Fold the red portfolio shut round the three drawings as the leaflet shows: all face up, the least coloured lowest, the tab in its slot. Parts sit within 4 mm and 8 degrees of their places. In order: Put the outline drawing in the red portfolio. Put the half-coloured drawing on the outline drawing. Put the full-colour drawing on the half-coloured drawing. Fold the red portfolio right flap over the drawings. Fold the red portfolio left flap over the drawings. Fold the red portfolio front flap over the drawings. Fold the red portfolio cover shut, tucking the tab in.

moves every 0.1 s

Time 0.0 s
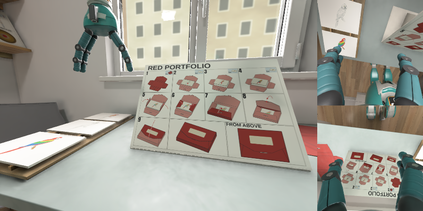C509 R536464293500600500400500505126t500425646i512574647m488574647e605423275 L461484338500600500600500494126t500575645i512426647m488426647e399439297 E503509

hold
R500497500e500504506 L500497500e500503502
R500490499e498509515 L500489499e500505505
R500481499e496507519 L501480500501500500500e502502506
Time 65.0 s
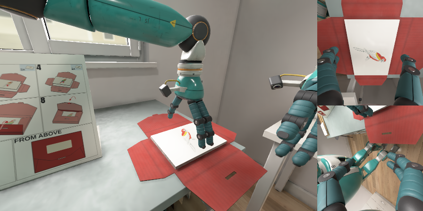C520 R553530289439574471567567532080t500451646i512548647m488548647e634487248 L518542325500600501458499591126t500581642i512421644m488419643e446471305 E500520

L467470471499508500500t500498501i500502501m500502501
L465469469499509501500t500494502i500505502m500505502
L463470468499509501500t500500499i500501501m500502501
L464470469498509500500t500497501i500503501m500504502
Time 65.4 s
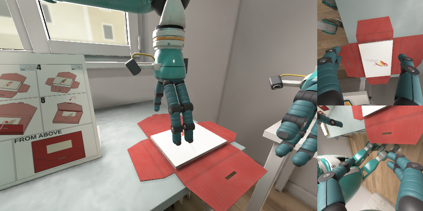C520 R553530289439574471567567532080t500451646i512548647m488548647e634487248 L503528312500600501470499595126t500576644i512425646m488423645e428462305 E500520

L468473472498508501500t500502499i500498499m500500501
L473477476499507501500t500501500m500499500
L480483483499506501500
L488489490
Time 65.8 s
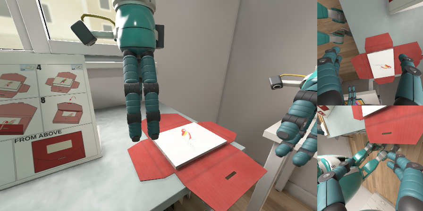C520 R553530289439574471567567532080t500451646i512548647m488548647e634487248 L491518302500600501480499598126t500578644i512424645m488423645e416456301 E500520

L494495495499501500500
hold
hold
hold
hold
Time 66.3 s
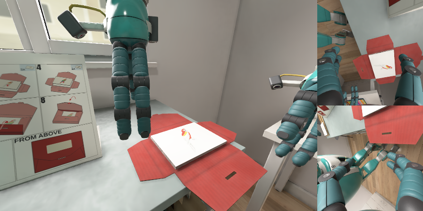C520 R553530289439574471567567532080t500451646i512548647m488548647e634487248 L489517301500600500481500598126t500578644i512423645m488423645e414455300 E500520

hold
hold
B500500503
B499500512
B498500525
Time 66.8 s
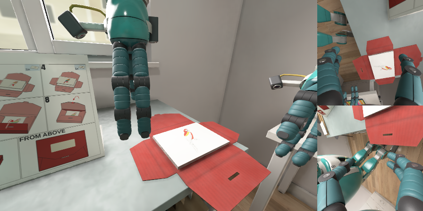C520 R553530289439574471567567532080t500451646i512548647m488548647e635487247 L489517301500600500481500598126t500578644i512423645m488423645e415455301 E500520

B497501538
B495501550
B494500559
B494500566
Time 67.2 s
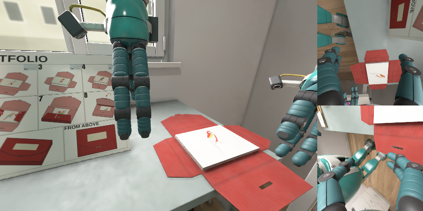C520 R553530289440574471567567532080t500451646i512548647m488548647e636487245 L489517301500600500481500598126t500578644i512423645m488423645e417455303 E500520

B494500572
L500500500 B494501575
B494501576
B494500573
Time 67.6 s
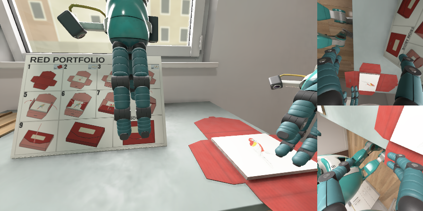C520 R553530289440574471567567532080t500451646i512548647m488548647e636487244 L489517301500600500481500598126t500578644i512423645m488423645e417455303 E500520

B494500569
B495500562
B495501553
B496501543
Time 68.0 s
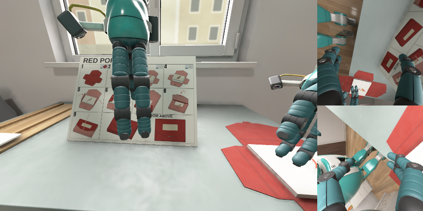C520 R553530289440574471567567532080t500451646i512548647m488548647e635487246 L489517301500600500481500598126t500578644i512423645m488423645e416455302 E500520

B497500530
B499500517
hold
hold
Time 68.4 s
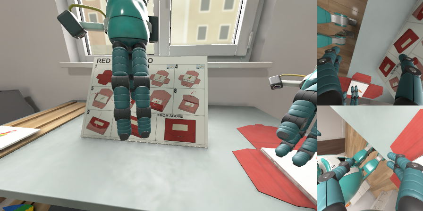C520 R553530289440574471567567532080t500451646i512548647m488548647e634487248 L489517301500600500481500598126t500578644i512423645m488423645e414455301 E500520

hold
hold
L492500501
L482501503500501500500
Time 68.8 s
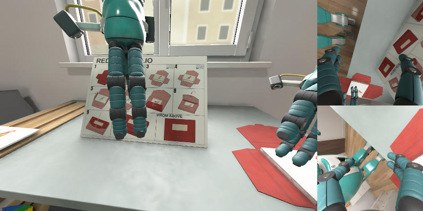C520 R553530289439574471567567532080t500451646i512548647m488548647e634487248 L487517301500600500481500598126t500578644i512423645m488423645e413455300 E500520

L468501505500503500500
L456502507500504500500
L446502508500504500500
L441502510500504500500
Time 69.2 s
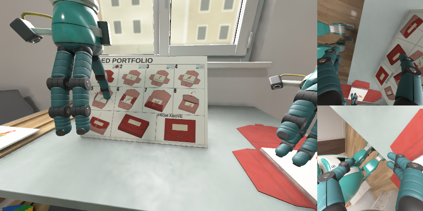C520 R553530289439574471567567532080t500451646i512548647m488548647e634487248 L470518304500600500486500599126t500578644i512423645m488423645e396456291 E500520

L439502510500504499500
L439502510500505500500e459494458
L439502510500505500500e465492457
L440503511500504500500e470494458
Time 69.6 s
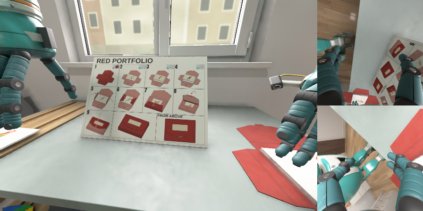C520 R553531289439574471567567532080t500451646i512548647m488548647e634487248 L439519309501600500494500600126t500578644i512423645m488423645e377454273 E500520

L440505511500504500500e476496461
L441507512500505500500e482496466
L444512512500505500500e487496472
L446516512501505501500
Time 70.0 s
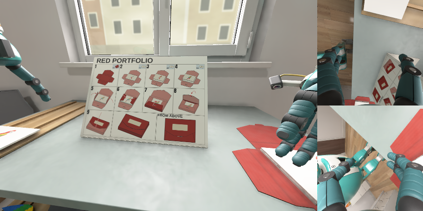C520 R553530289439574471567567532080t500451646i512548647m488548647e634487248 L414523314501600499501501600126t500578644i512423645m488423645e368452258 E500520

L447520513501505501500
L448522513501504501500
L448523513501504500500
L448522513501505500500
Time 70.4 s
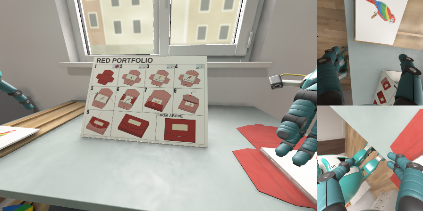C520 R553530289439574471567567532080t500451646i512548647m488548647e634487248 L391532320501600500508500600126t500578644i512423645m488423645e366453252 E500520

L450523513500505501500
L453523512500504501500
L461521510501503501500
L470518507501502501500
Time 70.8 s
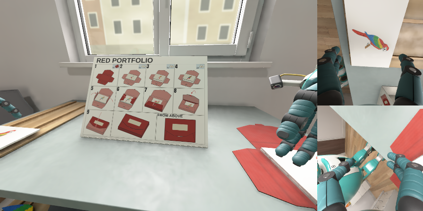C520 R553530289439574471567567532080t500451646i512548647m488548647e635487248 L372542324501600500513500599126t500578644i512423645m488423645e366457254 E500520

L481514505
L490509503
L497504501
hold
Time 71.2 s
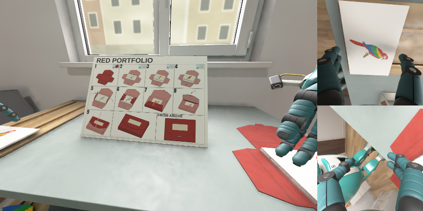C520 R553530289439574471567567532080t500451646i512548647m488548647e634487248 L368545325500600500514500599126t500578644i512423645m488423645e366460255 E500520

L500500500
hold
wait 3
L499503501
L498507502500501500500
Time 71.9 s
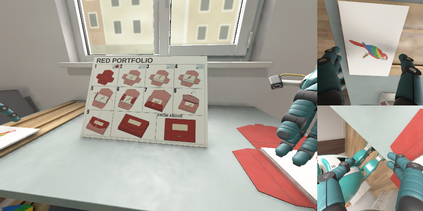C520 R553530289439574471567567532080t500451646i512548647m488548647e634487248 L368546326500600500514500599126t500578644i512423645m488423645e366460256 E500520

L498511502
L499512501
L500511501
L500510501
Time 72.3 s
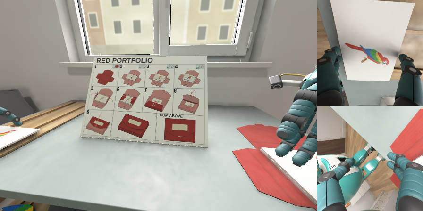C520 R553530289439574471567567532080t500451646i512548647m488548647e634487248 L368551326500600500514500599126t500578644i512423645m488423645e366462257 E500520

L500508500
L500505500
L500503500m500501500
Li500501501
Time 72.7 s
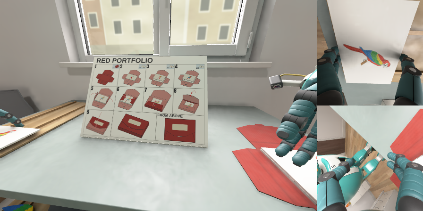C520 R553530289439574471567567532080t500451646i512548647m488548647e634487248 L368553326500600500514500599126t500579643i512422644m488422645e367463258 E500520

hold
Lt500496502i500501500m500502501
Lt500493504i500503501m500505502
Lt500489505i500506502m500507503
Lt500489504i500507502m500509503
Li500507503
hold
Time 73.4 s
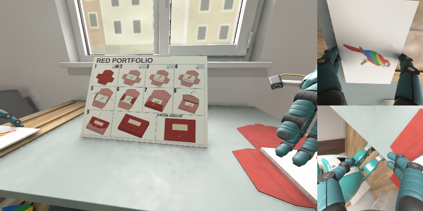C520 R553530289439574471567567532080t500451646i512548647m488548647e634487248 L368553326500600500514500599126t500577644i512423645m488424645e367463258 E500520

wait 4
L500498500
L500495500
L500489500e500491499
L502484499
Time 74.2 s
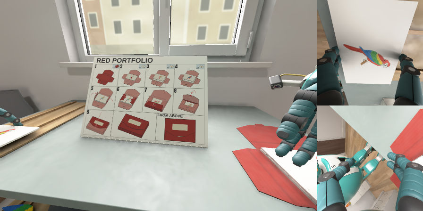C520 R553530289439574471567567532080t500451646i512548647m488548647e634487248 L368551326500600500514500599126t500577644i512423645m488424645e367462257 E500520

L509479497500498500500
L518477494500497500500
L528474490500495500500
L537473487499493499500
